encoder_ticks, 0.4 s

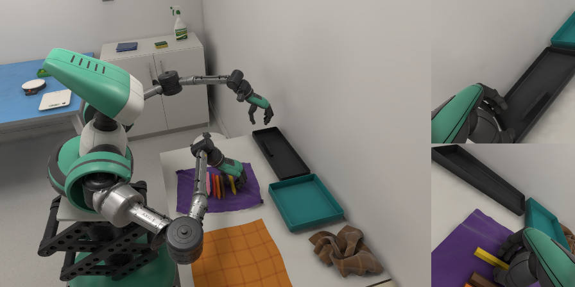R joints 97 50 -78 126 48 -92 81, 534 -118 16, -1 0 -100, 99 -16 -1, 20, tips 15 29 124, 21 64 125, 4 64 125, -12 63 122, -28 66 109. L joints 115 30 -80 75 72 -70 31, 719 93 119, 0 0 -100, -96 27 0, 36, tips 15 -21 124, 21 -72 125, 4 -72 125, -13 -73 122, -28 -75 110. Torso joints 88. Base. Camera 333 -831 802, 15 77 -63, 97 -24 -5
3156,2612,1163,3482,2591,1003,2975,20,15,29,124,21,64,125,4,64,125,-12,63,122,-28,66,109,3355,2392,1137,2905,2865,1249,2400,36,15,-21,124,21,-72,125,4,-72,125,-13,-73,122,-28,-75,110,88,0,0,2048

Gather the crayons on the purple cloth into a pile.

3156,2613,1164,3487,2592,1000,2977,11,15,34,124,21,59,125,4,60,125,-12,59,122,-28,61,109,3355,2392,1137,2905,2865,1249,2400,36,15,-21,124,21,-72,125,4,-72,125,-13,-73,122,-28,-75,110,88,0,0,2048
